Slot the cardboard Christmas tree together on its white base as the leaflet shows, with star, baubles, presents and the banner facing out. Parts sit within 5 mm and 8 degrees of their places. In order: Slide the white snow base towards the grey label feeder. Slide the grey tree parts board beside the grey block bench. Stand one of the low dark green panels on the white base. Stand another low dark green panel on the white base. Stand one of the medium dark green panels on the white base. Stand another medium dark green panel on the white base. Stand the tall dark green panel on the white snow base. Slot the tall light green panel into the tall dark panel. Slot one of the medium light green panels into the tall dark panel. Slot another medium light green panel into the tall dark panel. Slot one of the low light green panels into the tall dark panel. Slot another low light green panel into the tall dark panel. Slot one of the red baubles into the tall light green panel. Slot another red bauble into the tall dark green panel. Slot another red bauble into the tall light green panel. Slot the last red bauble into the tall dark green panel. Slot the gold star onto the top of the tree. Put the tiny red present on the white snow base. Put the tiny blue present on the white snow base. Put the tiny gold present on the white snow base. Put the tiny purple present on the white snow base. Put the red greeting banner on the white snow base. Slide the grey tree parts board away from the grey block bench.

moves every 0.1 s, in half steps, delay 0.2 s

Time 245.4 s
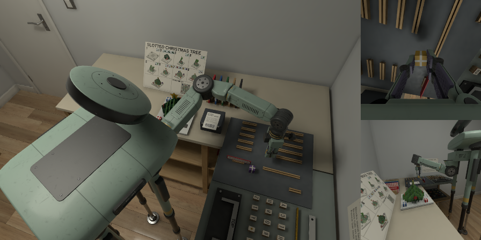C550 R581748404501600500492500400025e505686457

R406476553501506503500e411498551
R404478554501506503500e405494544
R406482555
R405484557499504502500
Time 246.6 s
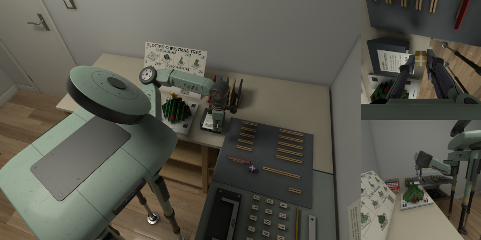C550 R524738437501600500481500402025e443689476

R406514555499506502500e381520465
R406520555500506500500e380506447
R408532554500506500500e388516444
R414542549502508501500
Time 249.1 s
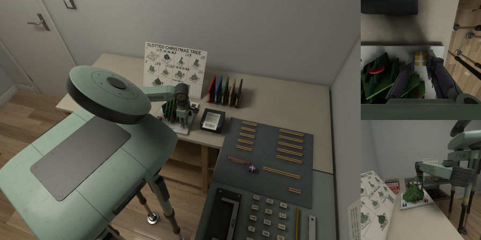C550 R483761461500600500468500405025e393710459

hold
hold
hold
R500482500
R500464500500500500505
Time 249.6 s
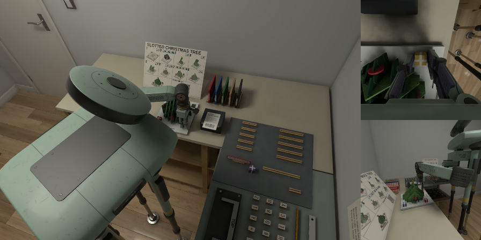C550 R483762461500600500468500405033e393710459

R506446494500502500500
R518438483
R539440465500504500500
R560452446
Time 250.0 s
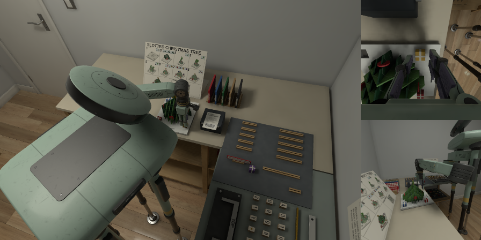C550 R484753460500600500467500406038e394706459

R575468434500504500500
R581480428500504500500
R587488424498504499500
R585496423498504499500
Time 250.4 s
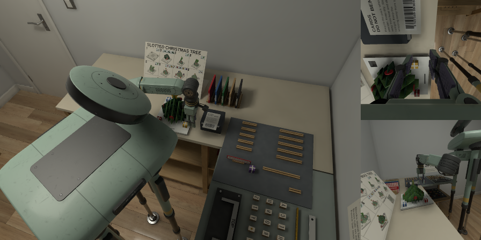C550 R497744448500600501465501406038e407696466

R587500422498504499500
R587504422
R587508424499502497500e632492515
R586512425501504498500e639514513
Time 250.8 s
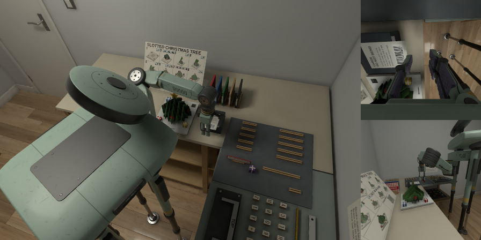C550 R515743432499600500462500407038e432686473

R587514424e637510499
R587516424498502499500
R584516425499504497500e626514477
R585518423e630532472
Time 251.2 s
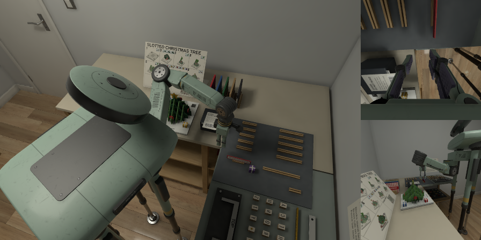C550 R534745416499600501460500408038e462685475

R584522425499502497500e618526463
R584522425498504499500e611516453
R578522431501504498500
R569522439501504498500
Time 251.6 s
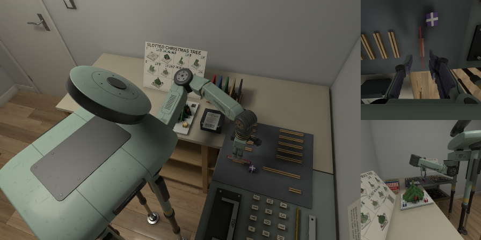C550 R551749399499600500458500409038e489689468

R550518458499504497500
R532514475499504497500
R516508489
hold
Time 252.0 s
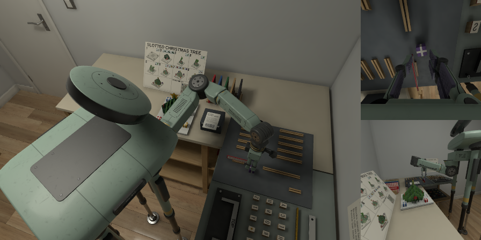C550 R564753388500600500456500410038e506690458

hold
hold
R500500500500506500500
R500500500500514500500
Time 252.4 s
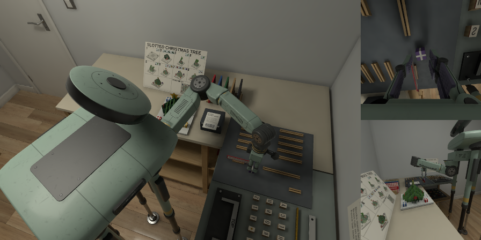C550 R565753387500600500455500411038e508691457

R500498500500522500500
R499496502500530500500
R500496500500536500500
R500496500500538500500
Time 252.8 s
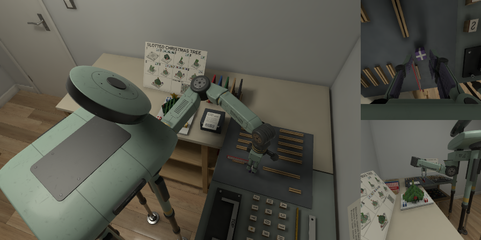C550 R565753387500600500445500417038e508691457

R500496500500540500500
R500498500500540500500
R500498500500538500500
R500498500500538500500
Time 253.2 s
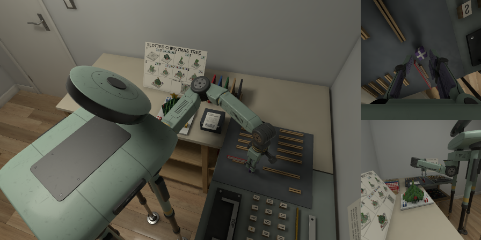C550 R565752387500600500423500436038e508693457

R500498500500538500500
R498500499500540500500
R498502499500540500500
R499502502500540500500
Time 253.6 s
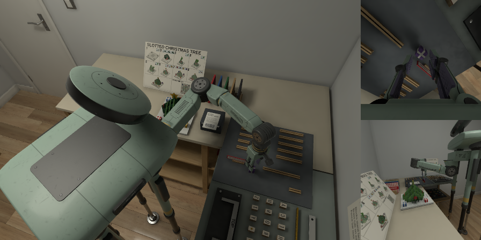C550 R565752387500600500408500460038e509695457

R499502502500538500500
R500502500500538500500
R500502500500538500500
R500504500500538500500
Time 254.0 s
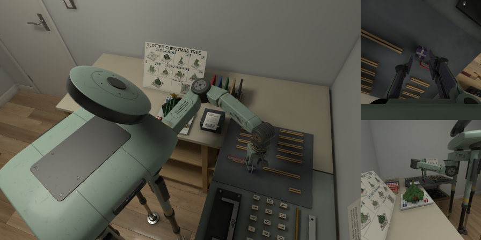C550 R565752387500600500401500488038e509697458

R500504500500536500500
R498504499500532500500
R500504500500524500500
R500502500500516500500
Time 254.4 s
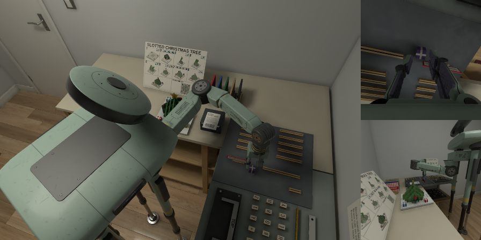C550 R565753387500600500401500516038e509699458

hold
hold
hold
R500508500
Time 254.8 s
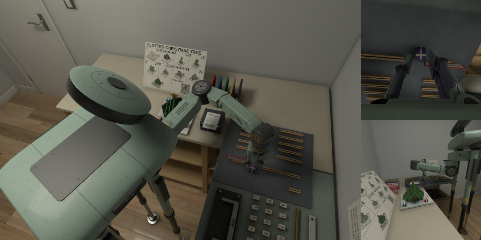C550 R565753387500600499403500525038e509700458

R500516500
R500522500500502500500
R500524500
R500524500
R500524500
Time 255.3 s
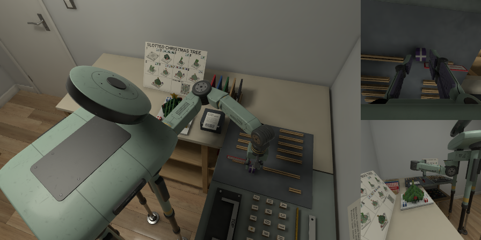C550 R565757387500600500403500526038e510702458

R500518500
R500510500
R500504500
hold
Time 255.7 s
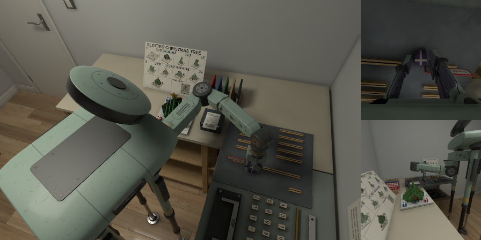C550 R565761387500600500403500526038e510704459

hold
hold
R500500500500500500482
hold
hold
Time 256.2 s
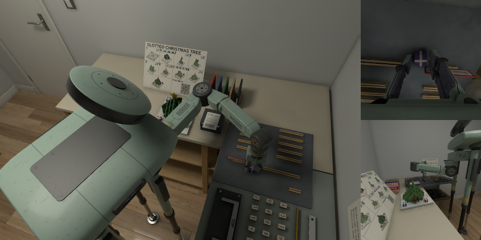C550 R565762387500600500403500526038e510704459

hold
hold
hold
hold
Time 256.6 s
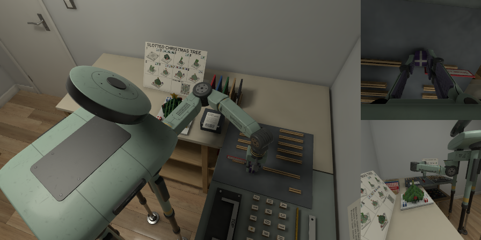C550 R565762387500600500403500526025e510704459

R500500500500500500492
hold
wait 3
R500482500
R499462502500498500500
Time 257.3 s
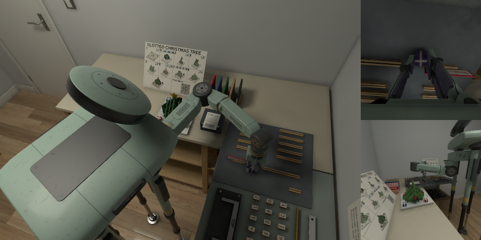C550 R565762387500600500403500526025e510704459

R496440507502486501500
R490426518500474500500
R477424537500466500500e464466520
R464428558500464500500
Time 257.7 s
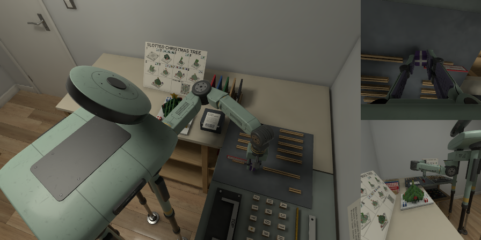C550 R565754388500600500402500522025e509700459

R454442575499464502500
R447452588499464502500
R443464595501466503500
R440472598501470503500
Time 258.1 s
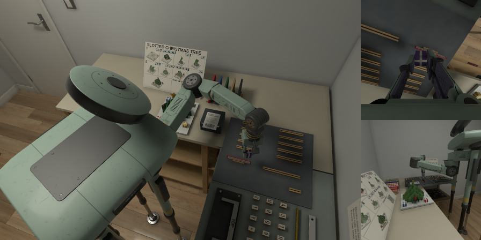C550 R558739399501600500400501497025e498693465

R440482596501472503500
R442488597500472500500e388488526
R442492599500474500500e383478516
R439496600499474502500e387488511
